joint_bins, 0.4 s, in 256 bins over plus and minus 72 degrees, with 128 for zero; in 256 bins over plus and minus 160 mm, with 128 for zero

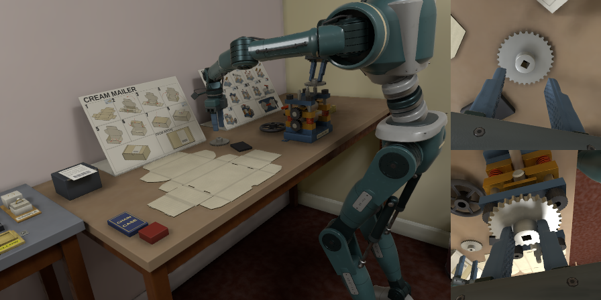R joints 109 47 -107 132 -79 55 -8, 325 -65 221, 1 42 -91, -100 1 -1, 28. L joints 87 27 -109 54 -80 72 -133, 598 240 74, -1 0 -100, 35 -94 0, 46. Torso joints 420. Base. Camera -399 1211 471, 67 -66 -34, -73 -68 -10

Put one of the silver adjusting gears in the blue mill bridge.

128 127 124 128 125 124 129 0 128 128 128 128 128 128 128 107 127 128 128 128
